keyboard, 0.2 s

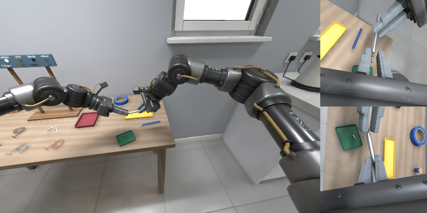R -98 353 463, -57 78 25, -34 -50 79, 9. L -167 352 441, 79 57 23, 38 -16 -91, 15. Camera 516, 0 58 81, 100 0 0

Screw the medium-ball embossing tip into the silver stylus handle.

R> x9 L> a1 f2 s2 i4 q2 l10
